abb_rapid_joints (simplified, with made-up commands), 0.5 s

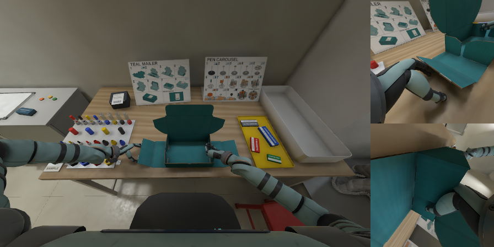R joints 5 40 -42 106 25 -14 -58, 417 -136 49, 88 2 -47, -2 100 0, 0, tips 11 34 104, 16 43 105, 1 44 105. L joints 55 68 -109 93 45 21 59, 376 253 20, -19 -55 -81, -94 33 0, 58, tips 13 -4 105, 18 -75 106, 4 -75 105. Torso joints 340. Base. Head 0 49. Camera 89 1 664, 62 0 -78, 0 -100 0
T_ROB_R: MoveAbsJ [5.1,40.3,-41.8,105.9,25.5,-14.2,-58.5], v10, fine, tool0;
T_ROB_R: g_MoveTo 0.0;
T_ROB_R: Set_thumb [11.4,34.1,103.9];
T_ROB_R: Set_index [15.8,43.5,104.5];
T_ROB_R: Set_middle [0.8,43.7,105.3];
T_ROB_L: MoveAbsJ [55.2,68.2,-109.3,92.8,45.2,20.8,59.1], v10, fine, tool0;
T_ROB_L: g_MoveTo 58.1;
T_ROB_L: Set_thumb [12.9,-4.5,104.7];
T_ROB_L: Set_index [17.6,-75.0,105.9];
T_ROB_L: Set_middle [3.5,-75.3,105.3];
Set_torso [340.0];
Set_base [0.0,0.0,0.0];
Set_head [0.1,49.3];

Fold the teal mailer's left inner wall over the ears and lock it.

T_ROB_R: MoveAbsJ [4.5,39.7,-41.7,104.9,24.3,-12.8,-59.4], v10, fine, tool0;
T_ROB_R: Set_thumb [18.9,63.2,87.9];
T_ROB_R: Set_index [16.2,27.6,96.7];
T_ROB_R: Set_middle [3.7,33.6,99.4];
T_ROB_L: MoveAbsJ [58.4,75.7,-103.0,107.3,49.3,8.4,58.0], v150, fine, tool0;
T_ROB_L: g_MoveTo 60.5;
T_ROB_L: Set_thumb [12.9,-3.5,104.5];
T_ROB_L: Set_index [17.8,-75.8,105.9];
T_ROB_L: Set_middle [3.3,-75.5,105.5];
